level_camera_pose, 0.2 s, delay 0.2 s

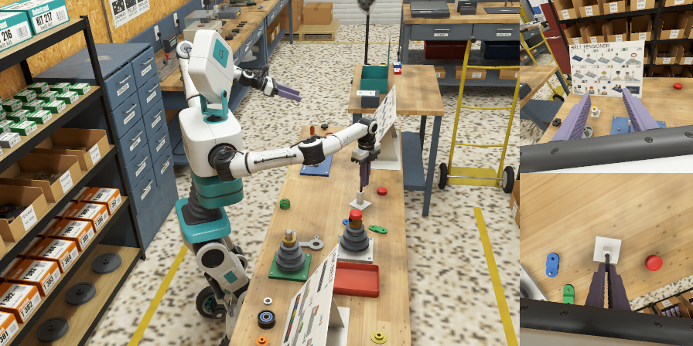R 359 1084 1695, 0 100 0, 74 0 68, 6. L 122 878 2162, 91 42 4, 5 0 -100, 60. Base. Camera 1203, -3 51 86, 100 7 0
R590771674500600500574500568006 L531720791591542504505500400060 B500500500

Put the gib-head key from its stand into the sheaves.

R590765674500600500574500568000
